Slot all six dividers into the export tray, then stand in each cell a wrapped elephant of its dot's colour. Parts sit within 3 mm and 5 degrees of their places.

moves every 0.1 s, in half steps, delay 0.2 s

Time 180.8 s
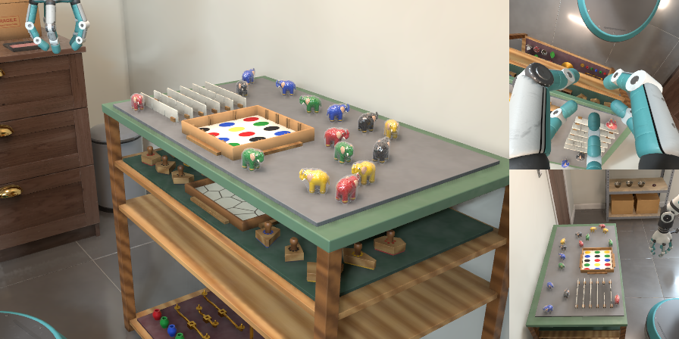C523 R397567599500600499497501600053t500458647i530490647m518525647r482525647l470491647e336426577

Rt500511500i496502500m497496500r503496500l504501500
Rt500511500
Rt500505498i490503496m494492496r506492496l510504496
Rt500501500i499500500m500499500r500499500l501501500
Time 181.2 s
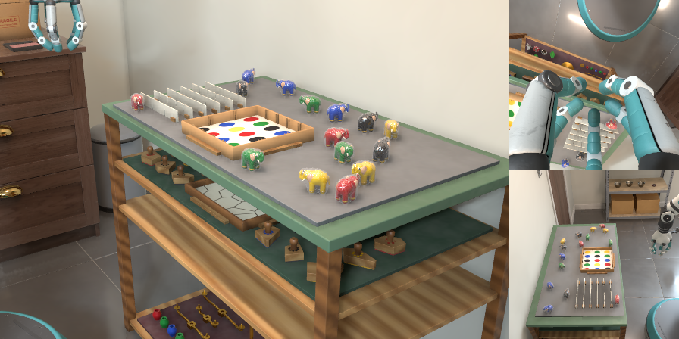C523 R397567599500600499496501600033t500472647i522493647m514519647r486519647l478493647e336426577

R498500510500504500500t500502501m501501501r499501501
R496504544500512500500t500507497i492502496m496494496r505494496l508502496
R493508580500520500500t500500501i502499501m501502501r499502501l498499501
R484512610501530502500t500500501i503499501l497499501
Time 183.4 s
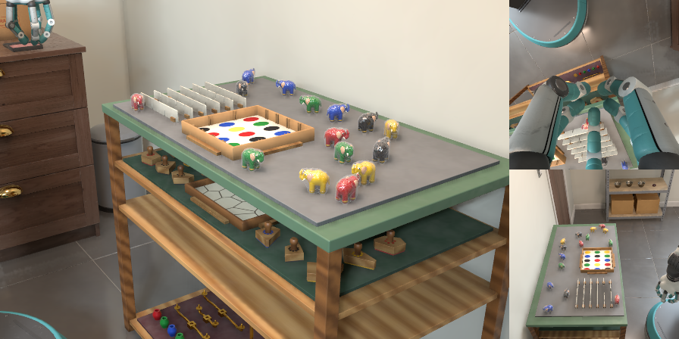C523 R359576664500600500566500575027t500479647i521493646m512517647r487518647l479493646e339432606

R500498497
hold
hold
B502497498
B506489495
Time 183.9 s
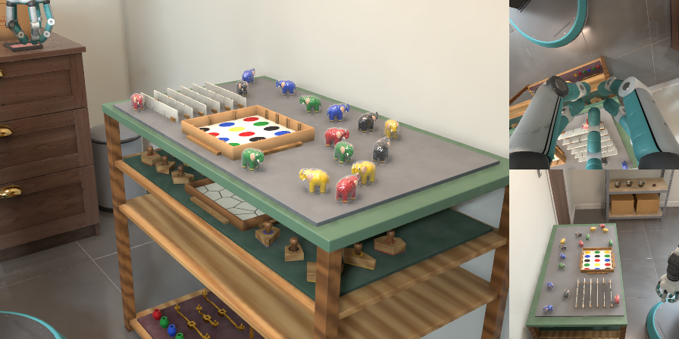C523 R359576664500600500566500575027t500479647i521493646m512517647r487518647l479493646e339432605

B511480491
B516470486
B521462482
B524454479
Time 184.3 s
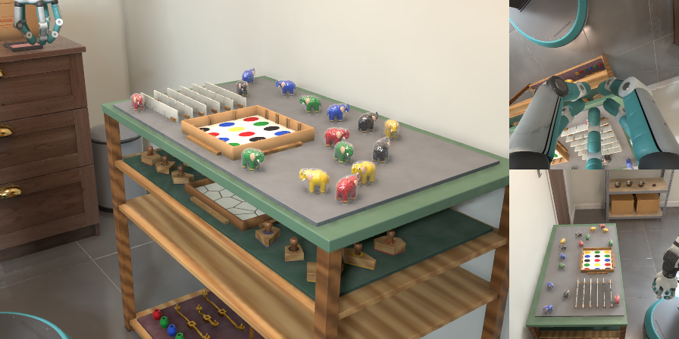C523 R365576662500600500567500574027t500479647i521493646m512517647r487518647l479493646e345432604

B527449476
B529445474
B530443473
B530442473
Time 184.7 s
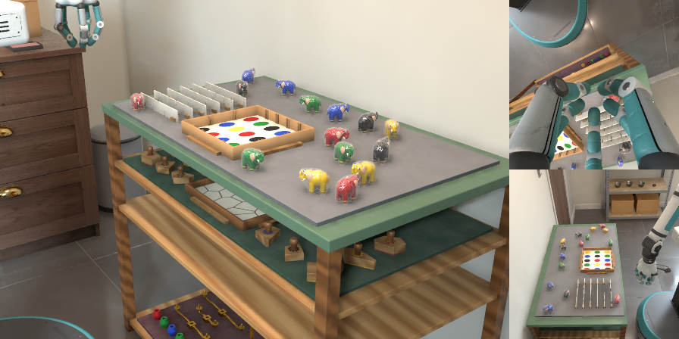C523 R397576652500600500572500569027t500479647i521493646m512517647r487518647l479493646e368432597

B530443473
B529445474
B527449476
B524455479
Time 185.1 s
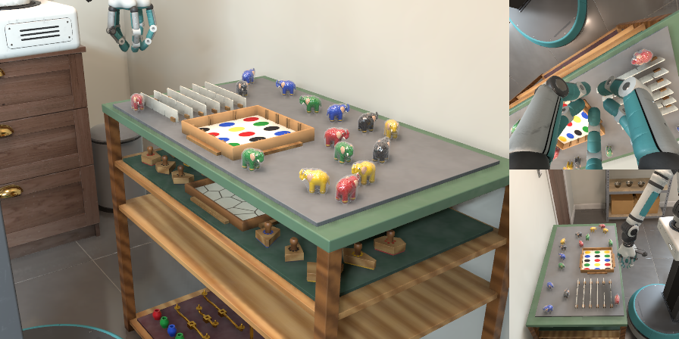C523 R432576638500600500578500563027t500479647i521493646m512517647r487518647l479493646e399432586

B520462482
B516470486
B512479490
B507489494
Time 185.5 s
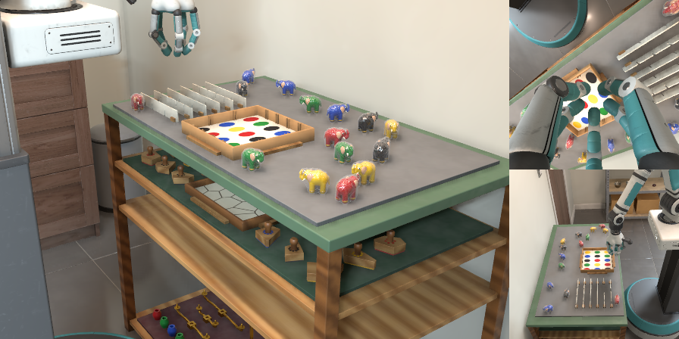C523 R455576627500600500581500559027t500479647i521493646m512517647r487518647l479493646e422432575

hold
hold
hold
hold
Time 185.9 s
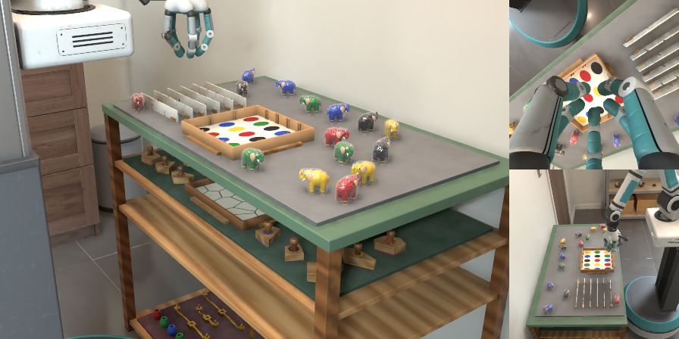C523 R464576622500600500582500557027t500479647i521493646m512517647r487518647l479493646e429432571

hold
hold
hold
hold
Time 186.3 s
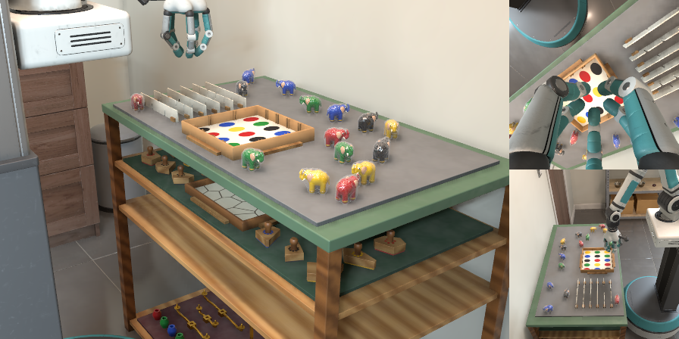C523 R463576623500600500582500557027t500479647i521493646m512517647r487518647l479493646e429432571

R500502497
R500512497e500514500
R500528497e499530498
R500540497e500542500
R499550498e504546507
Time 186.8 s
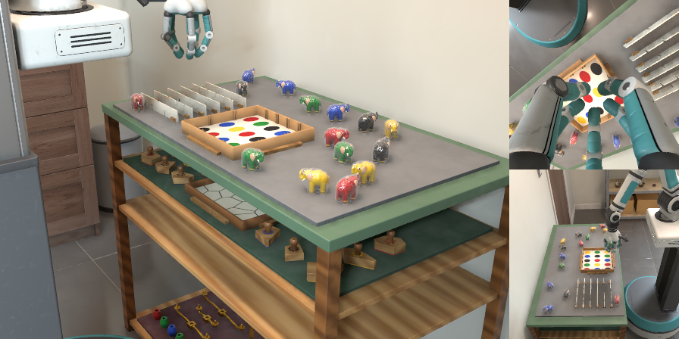C523 R463577623500600500582500557027t500479647i521493646m512517647r487518647l479493646e430433572

R499548498e502544506
R500542497e501542502
R500538497e500540500
R500536497e499540498
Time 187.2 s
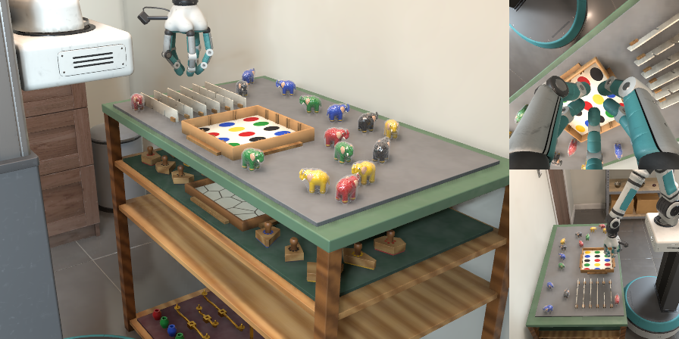C523 R463587623500600500582500557027t500479647i521493646m512517647r487518647l479493646e430443573

R500536497e499540498
R500532497e496538495
R499522498e494530490
hold
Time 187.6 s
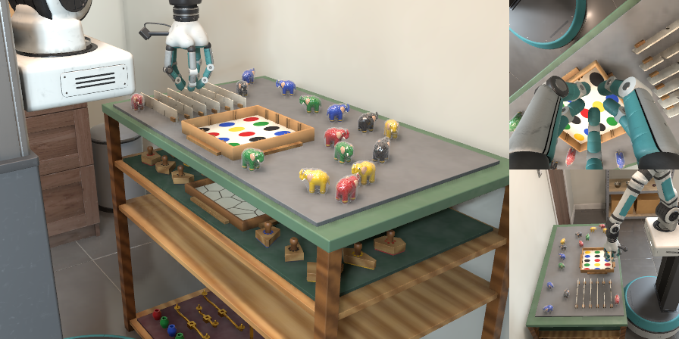C523 R463596623500600500582500557027t500479647i521493646m512517647r487518647l479493646e430452573

hold
R500498497
hold
hold
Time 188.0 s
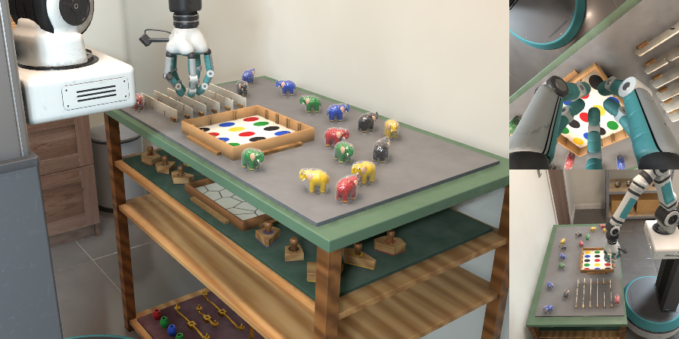C523 R463600623500600500582500557027t500479647i521493646m512517647r487518647l479493646e429456571

R487500527
R472500559
R463500583
R460500597
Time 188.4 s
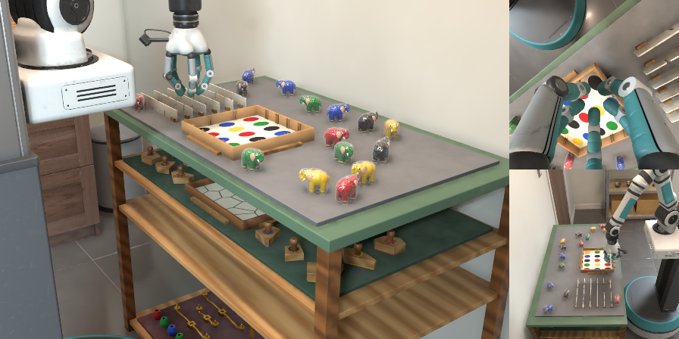C523 R462600625500600500582500557027t500479647i521493646m512517647r487518647l479493646e429456573

R457500602
R457500602
R457500602
R457498599
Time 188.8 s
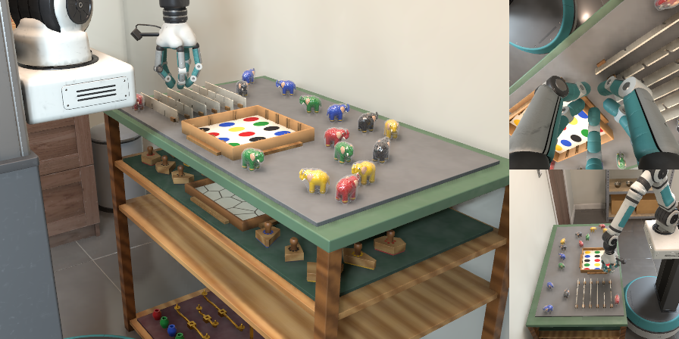C523 R453600646500600499582500557027t500479647i521493646m512517647r487518647l479493646e428461584

R463498583
R473498563
R485498534
hold
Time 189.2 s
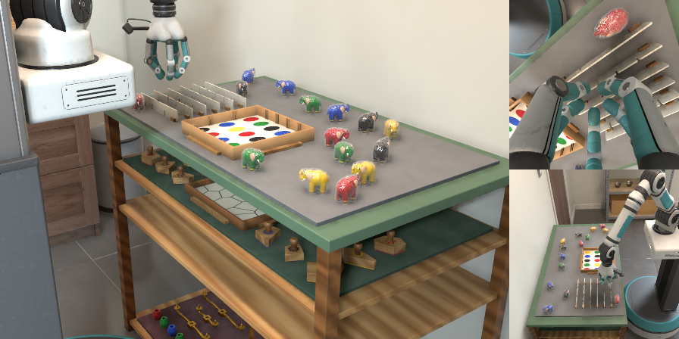C523 R444600668500600499582500557027t500479647i521493646m512517647r487518647l479493646e425468596

hold
hold
R508526493
R516552491
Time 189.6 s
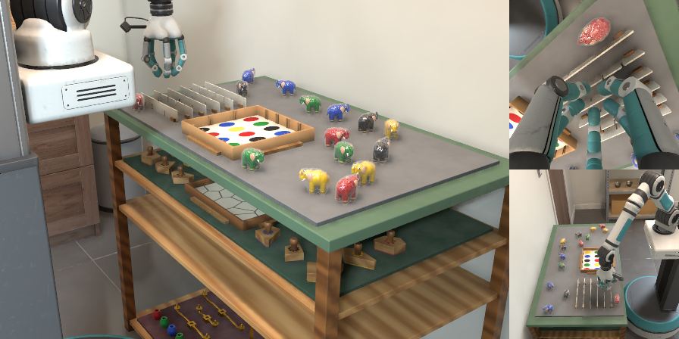C523 R442600672500600500582500557027t500479647i521493646m512517647r487518647l479493646e425469598

R515560492
R508550493
R503530495
hold
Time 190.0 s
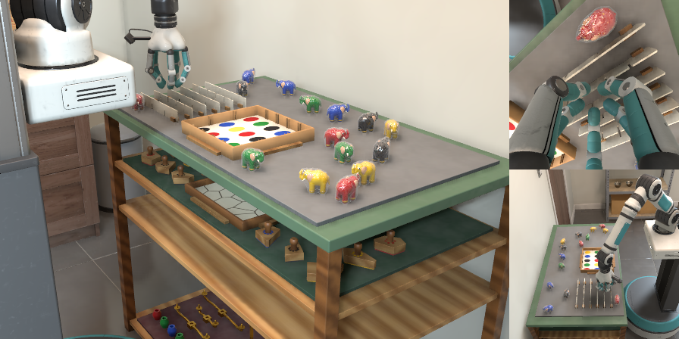C523 R445609671500600500582500557027t500479647i521493646m512517647r487518647l479493646e427473603

hold
hold
R499510498
R499522498
